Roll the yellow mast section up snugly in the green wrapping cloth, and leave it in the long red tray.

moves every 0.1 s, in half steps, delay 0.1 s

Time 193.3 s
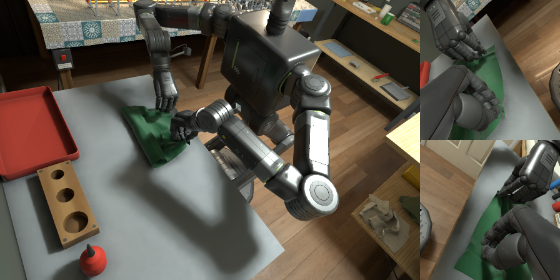C547 R501654419500600500547500412000t515538623i521550626m504550625r487551622l473553609e466618512 L519654388500600500562500421000t516464623i521451625m505455624r487453622l473451610e592615319

Rt500503501
Rt500505500
Rt501504499i500499500
Rt501498499i500504500m500504500r500504501l499504501
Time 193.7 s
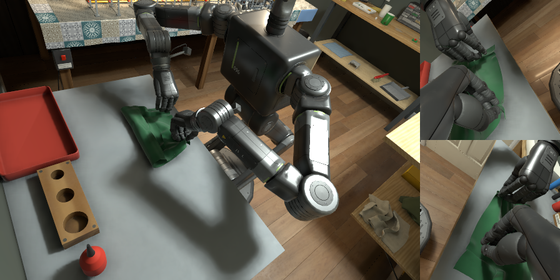C547 R501654419500600500547500412000t515540625i521551626m504550625r487551622l473553609e466618512 L519654388500600500562500421000t516464623i521451625m505455624r487453622l473451610e592615319

Rt500486500i501517502m499516501r500513501l498515502
Rt500476500i501528501m500527500r500524501l499525500
Rt500477500i499522499m500521499r500525499
R502498500i499514498m500515499l501511499
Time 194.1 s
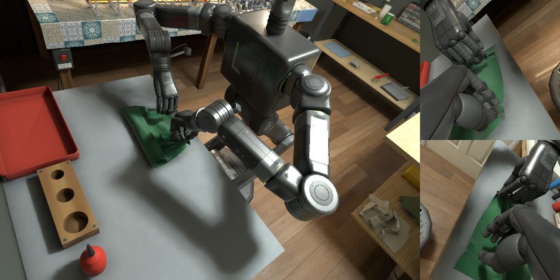C547 R501654419500600500547500412033t515523625i522571627m504570626r487569623l471572611e466618512 L519654388500600500562500421000t516464623i521451625m505455624r487453622l473451610e592615319

Rl501507499
Rl501505499
hold
hold
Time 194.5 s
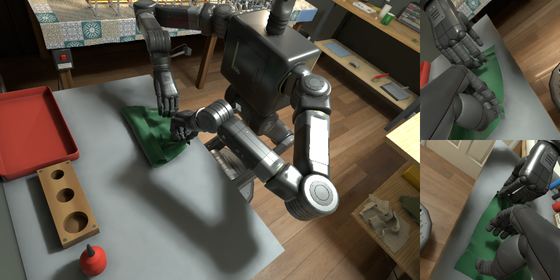C547 R501654419500600500547500412052t515513624i521580625m504580625r487581621l472582609e466618512 L519654388500600500562500421000t516464623i521451625m505455624r487453622l473451610e592615319

hold
R501498502
R502496507498498500500
R503490511498496500500
R504486517500496500500
